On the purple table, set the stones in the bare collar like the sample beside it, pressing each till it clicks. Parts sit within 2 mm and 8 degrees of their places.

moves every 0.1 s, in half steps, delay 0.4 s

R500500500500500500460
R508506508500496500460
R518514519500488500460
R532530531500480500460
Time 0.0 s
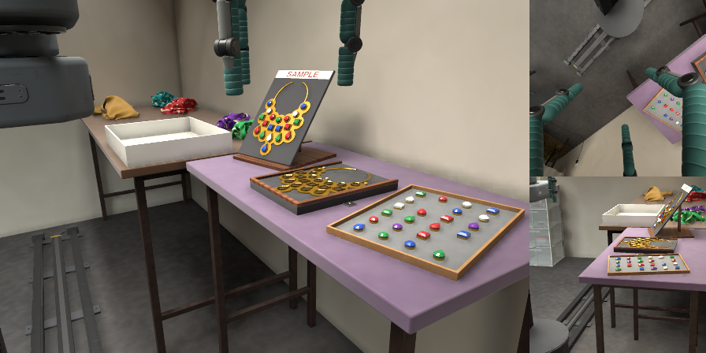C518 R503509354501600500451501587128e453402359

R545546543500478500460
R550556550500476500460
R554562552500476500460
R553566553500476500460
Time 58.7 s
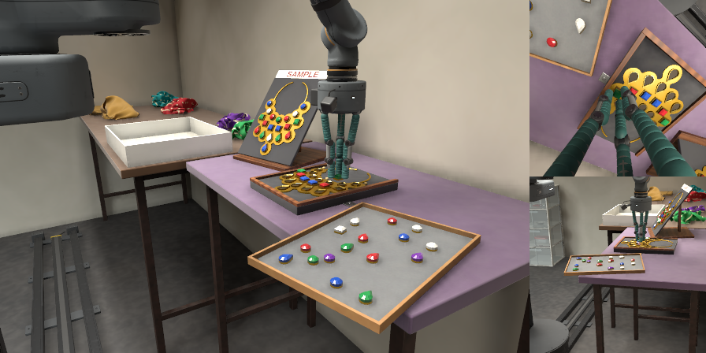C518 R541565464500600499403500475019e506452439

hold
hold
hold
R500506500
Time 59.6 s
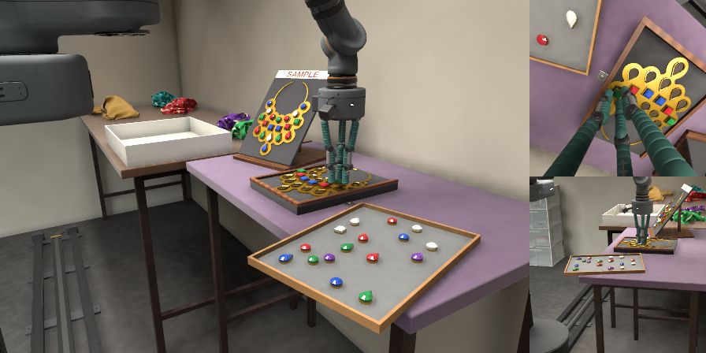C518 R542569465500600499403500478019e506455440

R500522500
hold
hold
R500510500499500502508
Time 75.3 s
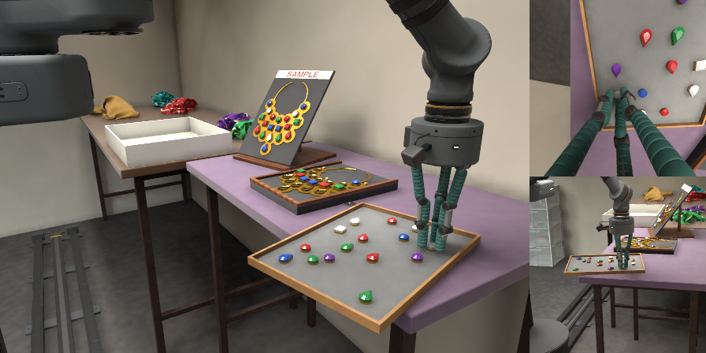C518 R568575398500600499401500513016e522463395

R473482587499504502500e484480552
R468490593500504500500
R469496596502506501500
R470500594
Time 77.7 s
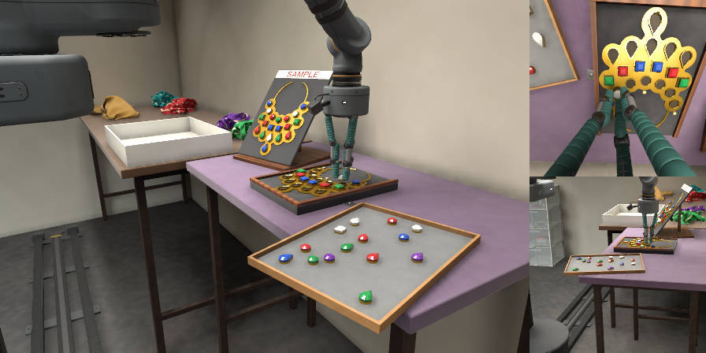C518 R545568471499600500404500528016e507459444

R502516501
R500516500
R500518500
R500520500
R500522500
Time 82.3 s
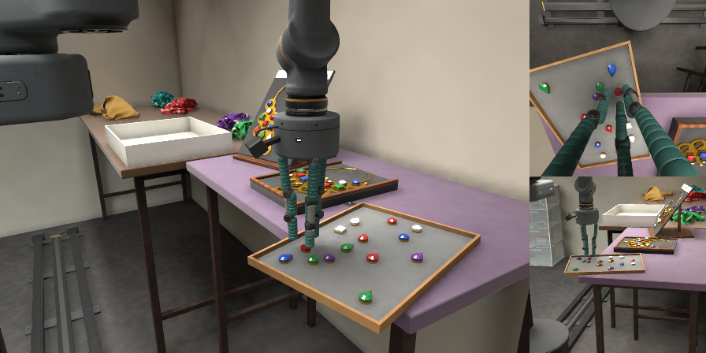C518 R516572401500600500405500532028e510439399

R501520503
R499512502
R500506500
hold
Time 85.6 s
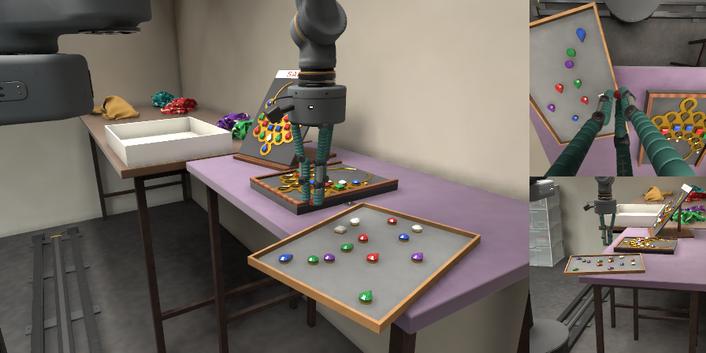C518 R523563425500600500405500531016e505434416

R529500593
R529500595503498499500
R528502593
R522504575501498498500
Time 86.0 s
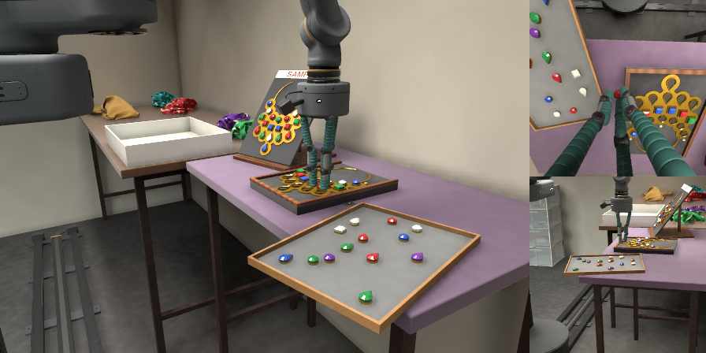C518 R530564448500600499404500529016e504441432

R517506555
R512508533501498498500
R505512518
R504516506
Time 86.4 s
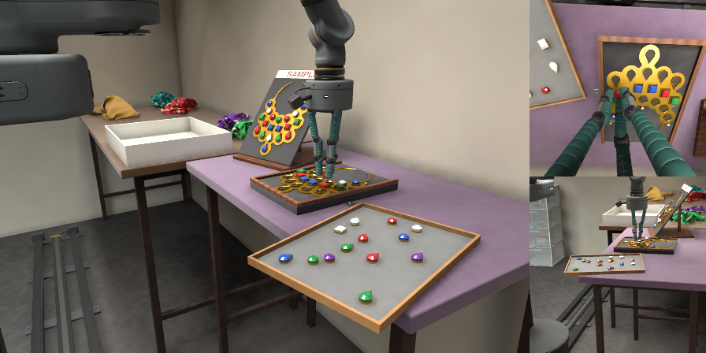C518 R535564466499600500404499528016e503447441

R501516503
R500510500
hold
hold
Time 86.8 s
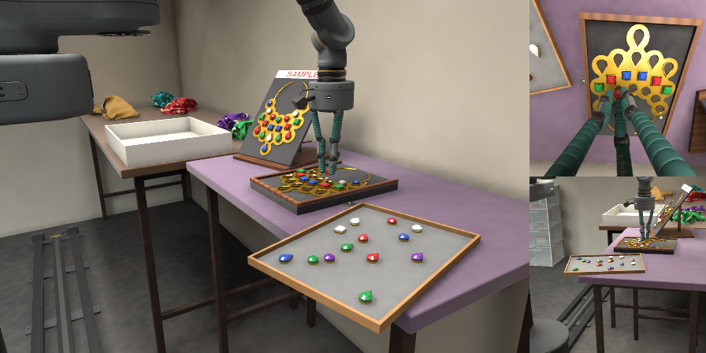C518 R537566474500600499404500527016e503453447

hold
R500506500
R501512503
R501516503
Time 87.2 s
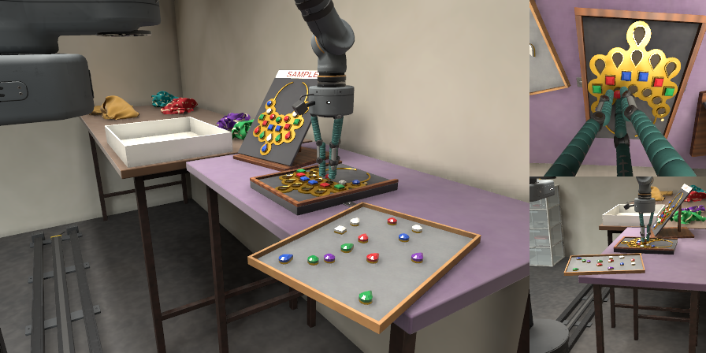C518 R537568475500600500404500527016e503455447

R500516500
R500518500
R500518500
R500520500
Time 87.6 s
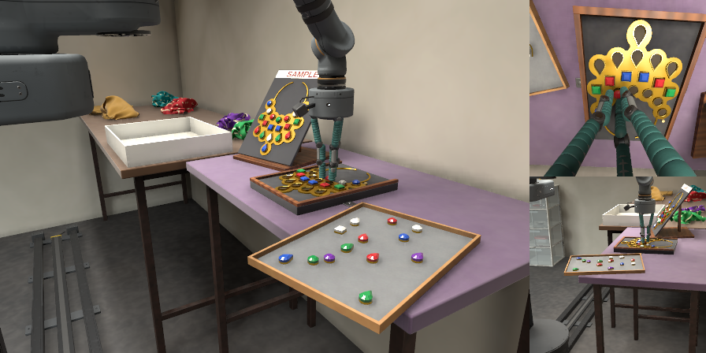C518 R538570475500600500404500527016e503457447

hold
hold
R501508498500500500508
R501500498500500500510
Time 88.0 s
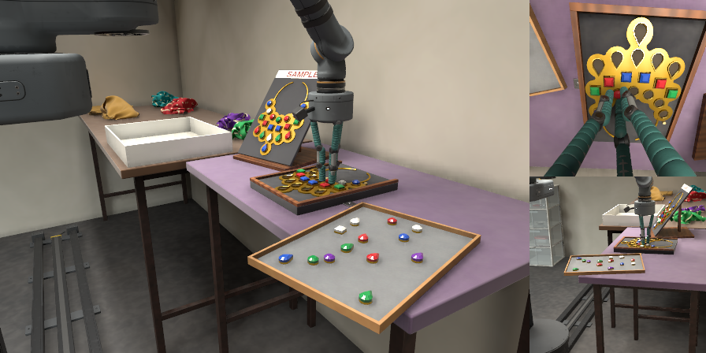C518 R537571475501600500404501527016e504458448

R501500498500500500506
R500496500
hold
hold
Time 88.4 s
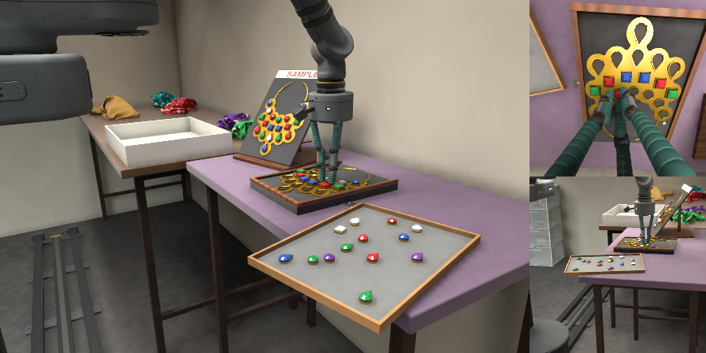C518 R537571475501600500404500527018e504458448

hold
hold
hold
R499490497
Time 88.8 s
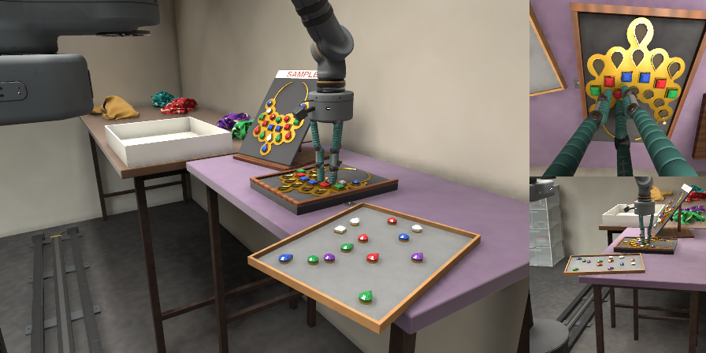C518 R538571475501600500404501527023e503457447

R499480493500500500505
R494478473
R490480452499498502500
R484486426
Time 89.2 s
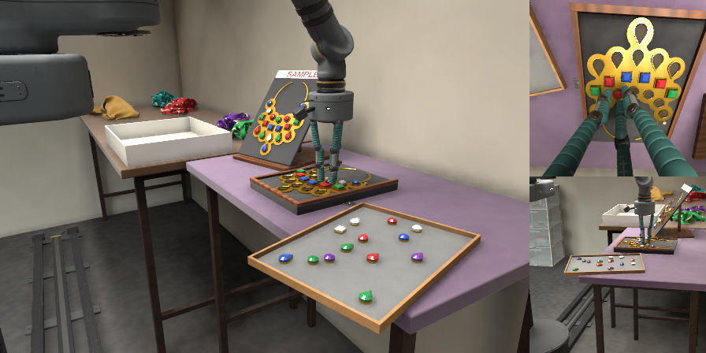C518 R537570475501600500404501527023e503456447

R479490408500498500500
R475496396
R475498396
R475500396499498502500
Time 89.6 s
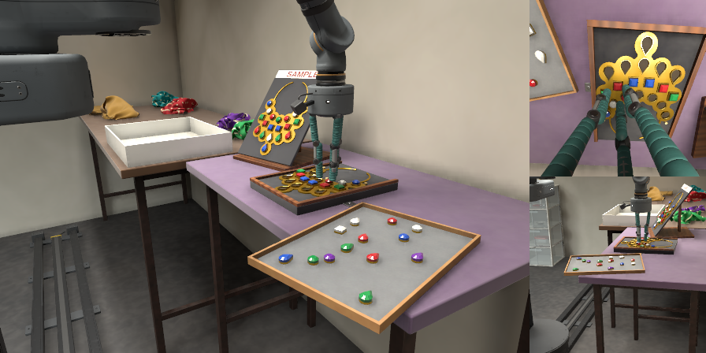C518 R535566465500600500403500526028e504448441

R477500396
R477500396499498502500
R475502396
R475504396499498502500
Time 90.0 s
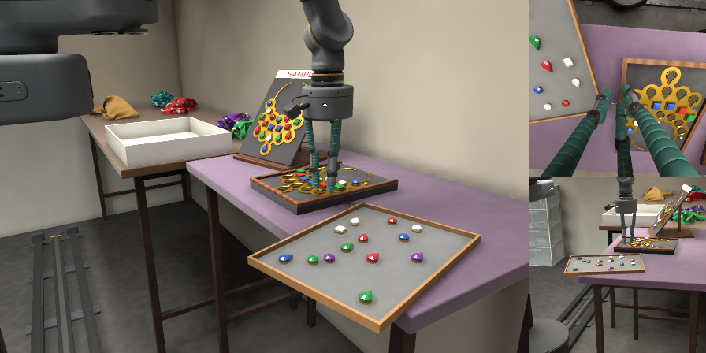C518 R531565446501600501403501525028e505442431

R475508396
R476514398499498502500
R476520400
R478520410
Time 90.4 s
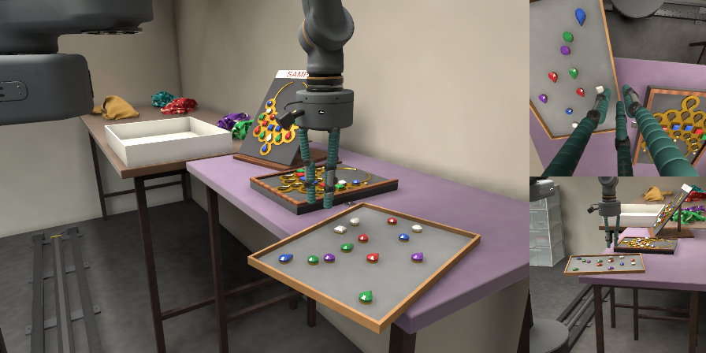C518 R526566423501600501403501524028e507437416

R481518422500498500500
R486514446
R492510468499498502500
R497504486
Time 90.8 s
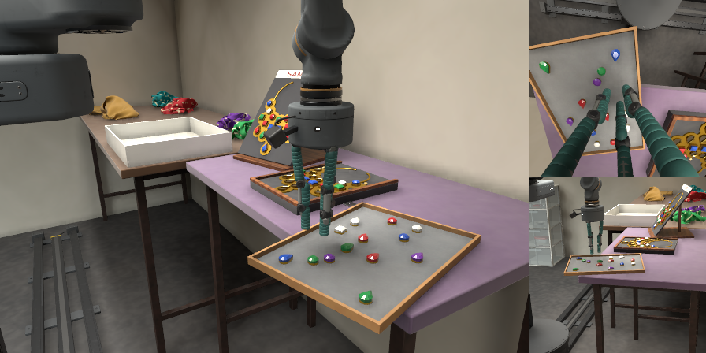C518 R521569401500600500403500523028e510437400

R501500494
Re480500491
R500500500
hold
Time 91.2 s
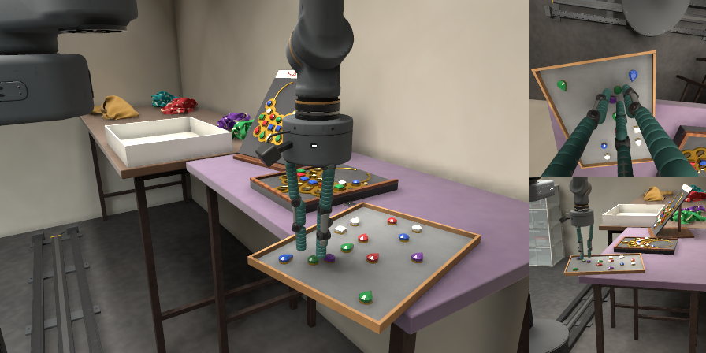C518 R518572390500600500402500521028e512439389

R500500500
hold
hold
hold
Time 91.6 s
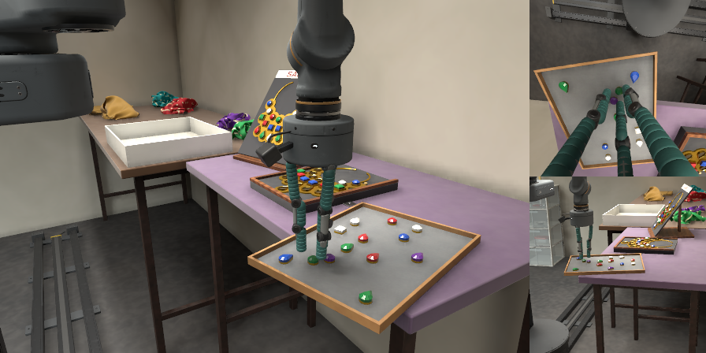C518 R518572390500600500402500521028e509440388

R498512504500498500500
R498522506
R498520504500498500500
R497512501
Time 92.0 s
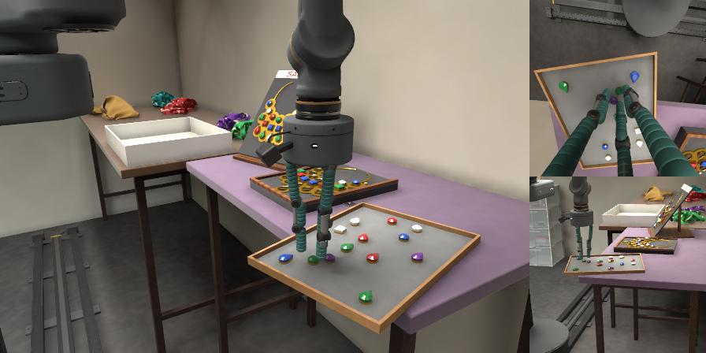C518 R518572390500600500402500521028e509439388

R498506499
hold
hold
R500500500500500500483
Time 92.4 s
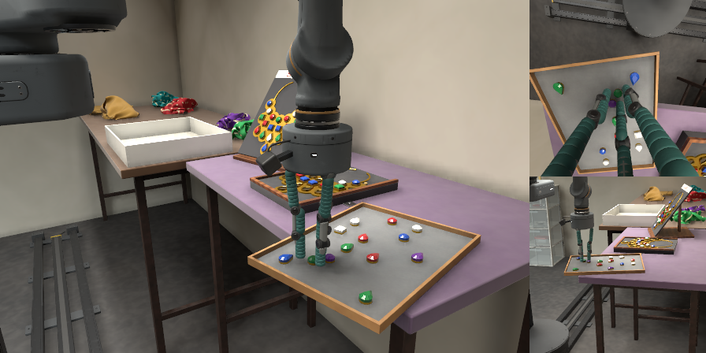C518 R518575391500600500402500520028e511443389

hold
hold
hold
hold
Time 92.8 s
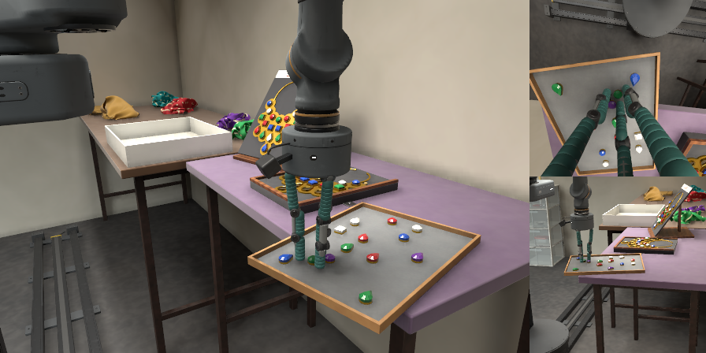C518 R518576391500600500402500520027e511443389

hold
R500500500500500500493
hold
hold
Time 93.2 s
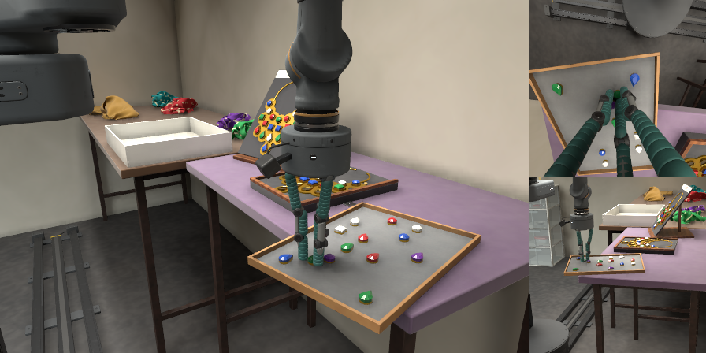C518 R518576391500600500402500520017e511443389

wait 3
R501476503
R502454510
R502450525
R506458546500502500500
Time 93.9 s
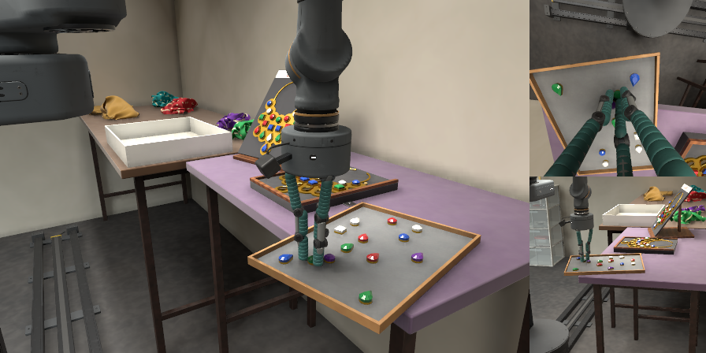C518 R518576391500600500402500520016e511443389

R512470573500504500500
R515482591500504500500e501486579
R515492600500504500500
R516498603498504499500
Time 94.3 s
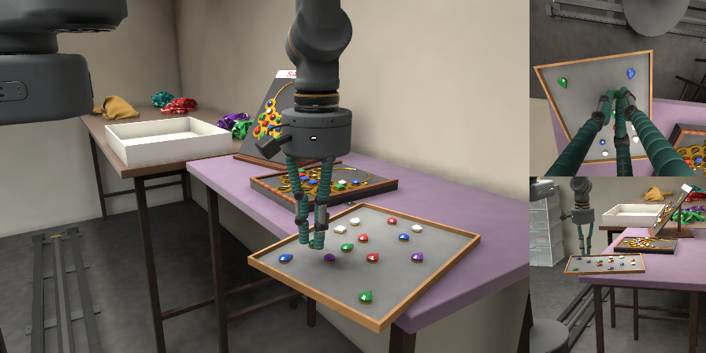C518 R518567394500600500402500520016e507434393

R517500601500504500500
R517500601503504499500
R516502603503504499500
R516502603501504498500
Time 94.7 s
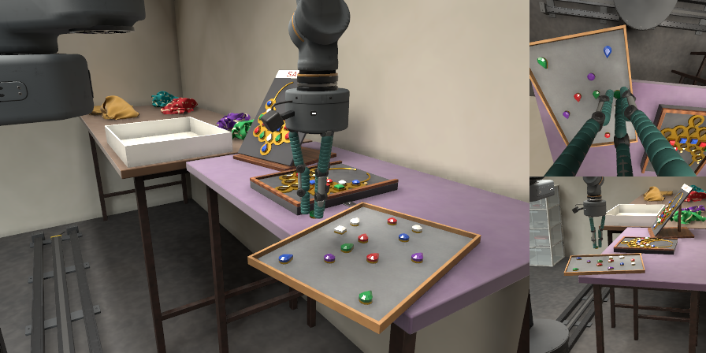C518 R521564414500600500403500523016e506433410

R517500601500504500500
R517500601500504500500
R515500600
R517500601501504498500
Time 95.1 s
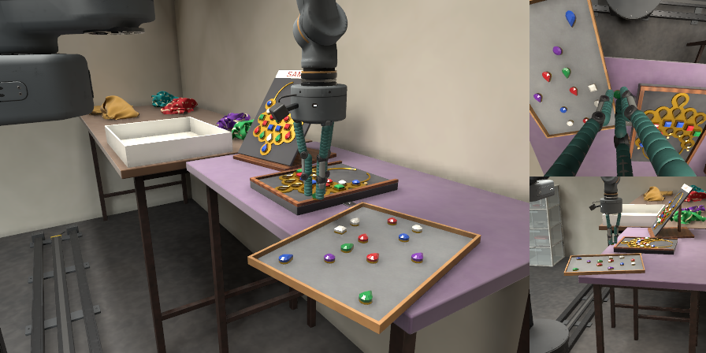C518 R525564433500600500403500526016e504436422

R516500603
R516502599503504499500
R513504582503504499500
R510506559501504498500
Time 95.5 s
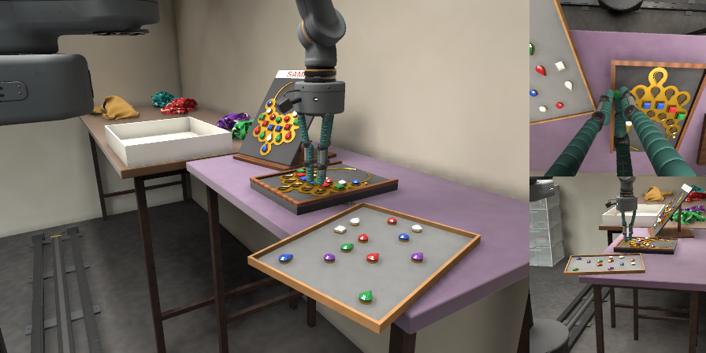C518 R528564455499600499404499528016e502441436

R506510535501504498500
R505512519
R503516508
R501516503
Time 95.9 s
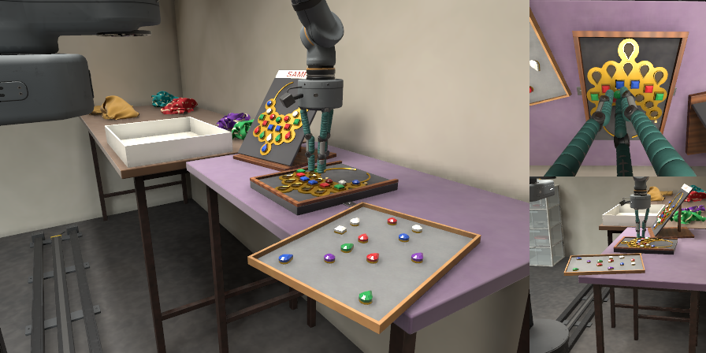C518 R531564477499600499405499532016e500450450

R500510500
hold
hold
hold
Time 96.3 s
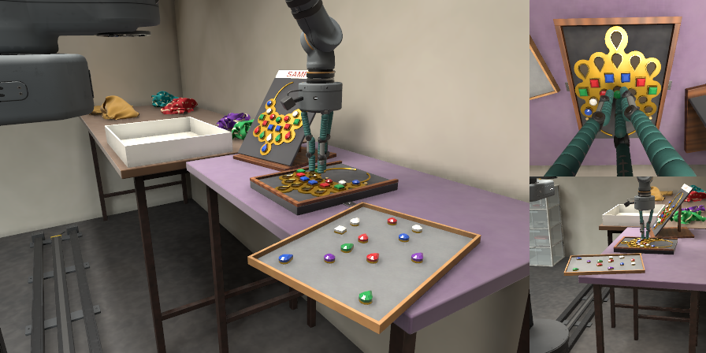C518 R532567481500600500406500533016e500454452

R501506498
R501514498
R502516501
R501516503
R500518500
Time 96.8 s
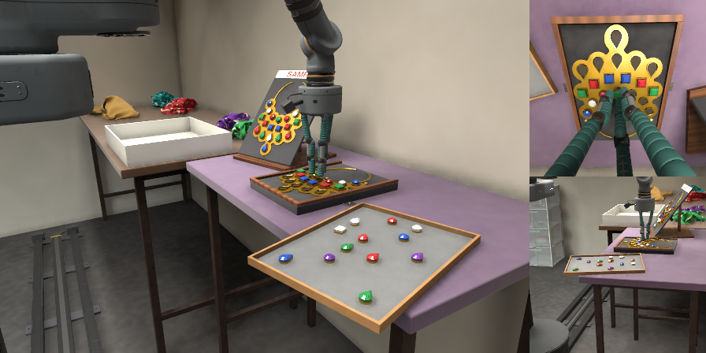C518 R532568481500600500406500533016e500455452

R501520498
R501520498
hold
hold
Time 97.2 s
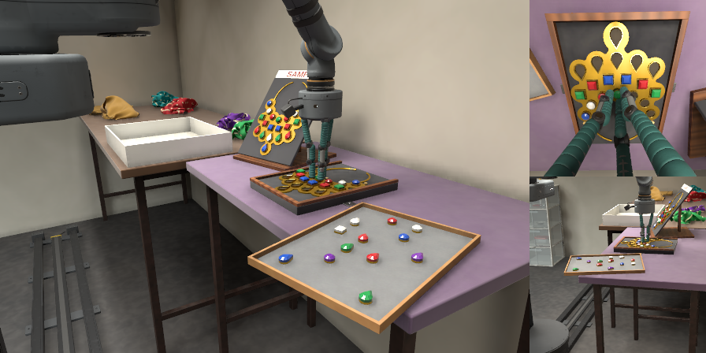C518 R532571481500600500406500533016e500457452

R501510498499500502508
R501502498499500502510
R501500498500502500506
hold
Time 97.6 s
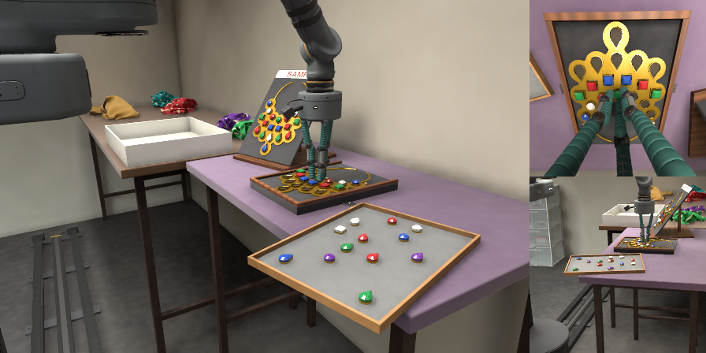C518 R532571481500600500406500533016e500457452

R501498498500500500500
R500500500
hold
hold
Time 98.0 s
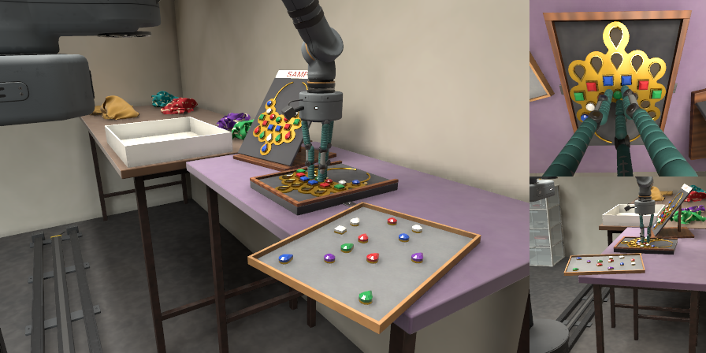C518 R532571481500600500406500534022e500457452

hold
R501488498
R503480493500502500505
R512478477500508500500
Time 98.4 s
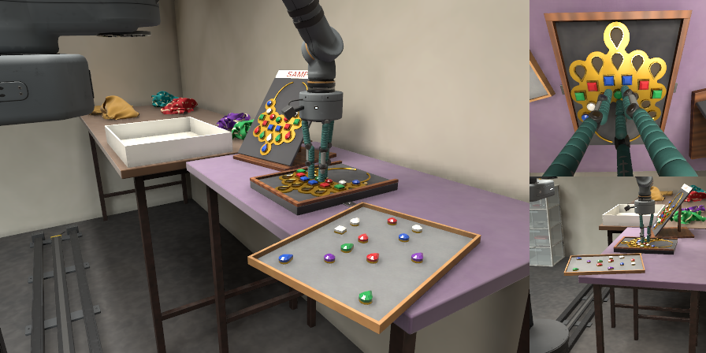C518 R532571481499600500406500533022e500457452

R520482459500514500500
R533486434500520500500
R543492416500524500500
R546496409500524500500
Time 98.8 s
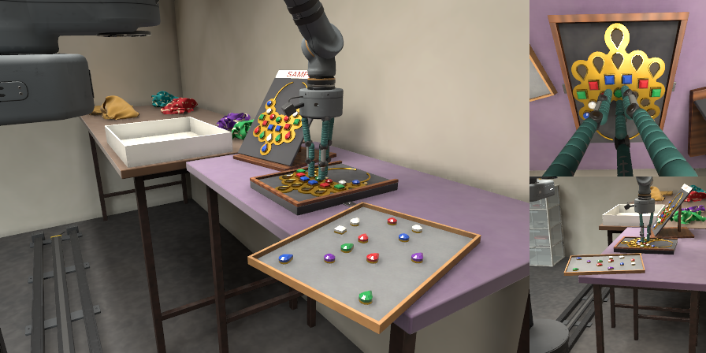C518 R533568480500600500406500535026e501454450

R544500408500524500500
R544504408497524501500
R546508409498522499500
R547514407500522500500
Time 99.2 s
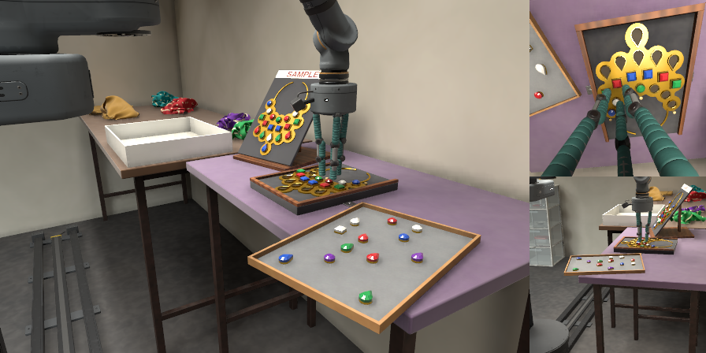C518 R540566465500600500413500548027e507450439

R544520408500524500500
R540520417500524500500
R533518434498524499500
R524512454498522499500
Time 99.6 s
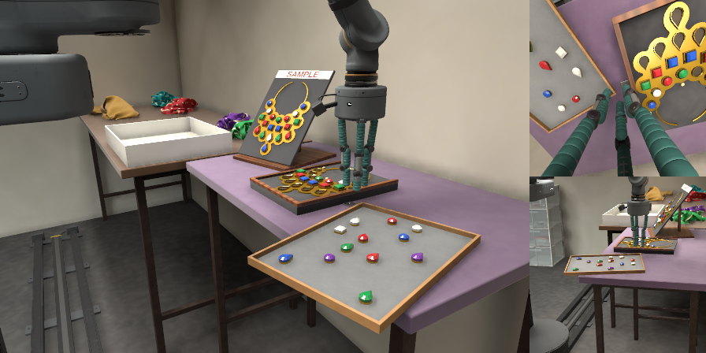C518 R549567447500600500421500561027e512451429

R515508471501518498500
R509504484501512498500
hold
R500500500
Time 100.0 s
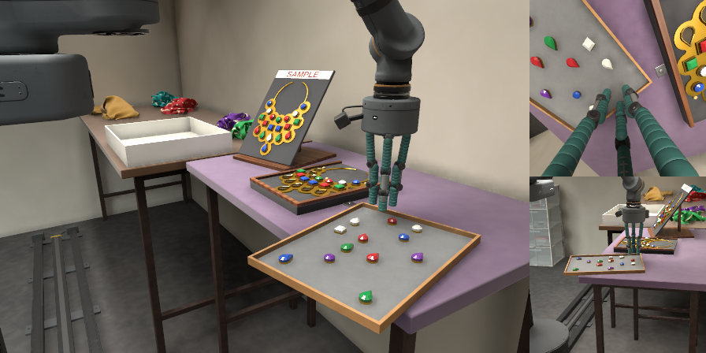C518 R557571429499600500433500574027e518455417

hold
hold
hold
hold
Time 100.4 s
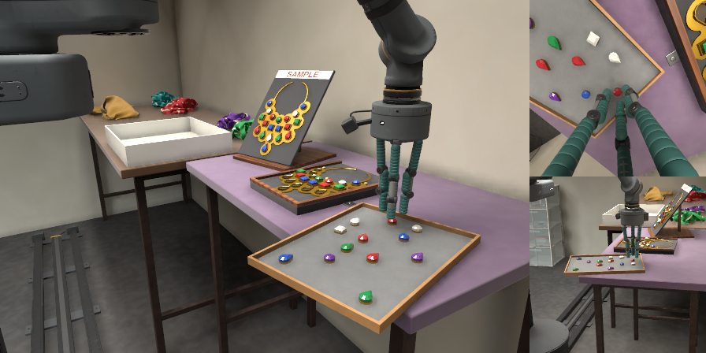C518 R560572425500600500441500580027e519457414

R503512499
R503522499
R503520499
R503512499
R500506500
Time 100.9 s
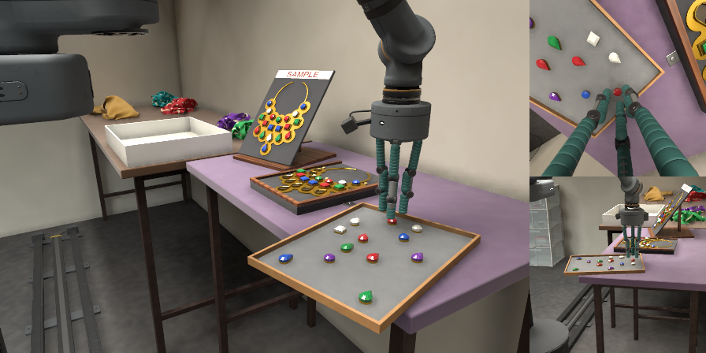C518 R560572425500600500440500580027e519457414

hold
R500500500
R500500500500500500484
hold
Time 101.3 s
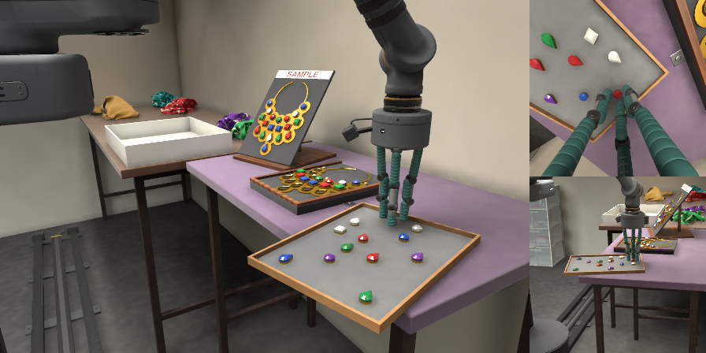C518 R560576425500600500440500580027e520460414

hold
hold
hold
hold
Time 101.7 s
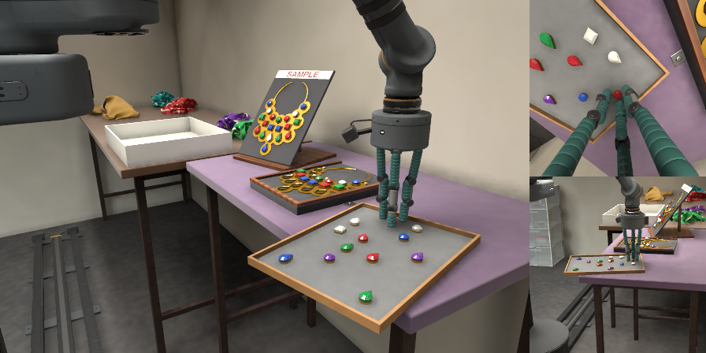C518 R560576425500600500440500580022e520460414

R500500500500500500493
hold
hold
hold
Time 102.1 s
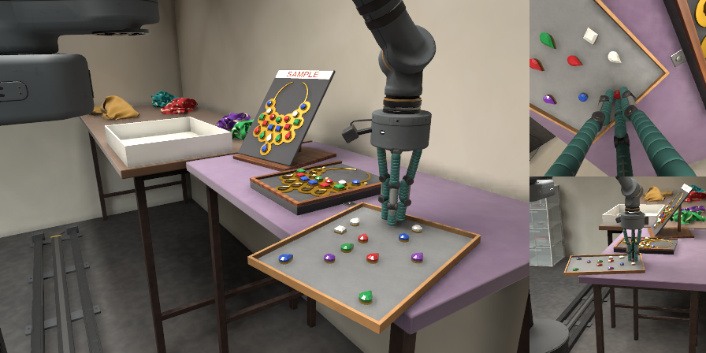C518 R560576425500600500440500580016e520460414

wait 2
R499476502
R497454507
R488450523
R477460542499496502500
